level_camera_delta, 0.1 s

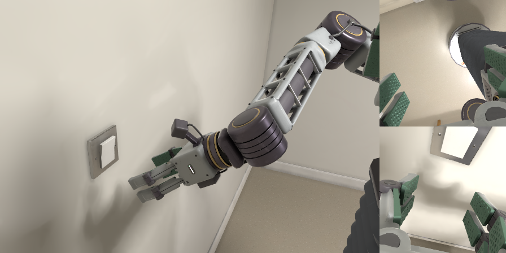R -61 343 511, -76 57 31, 38 1 92, 78. L 228 97 325, 0 100 0, 38 0 92, 112. Camera 1505, 1 41 91, 100 -4 0

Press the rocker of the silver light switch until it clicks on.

R511501495500501499530 L497501501500500500500
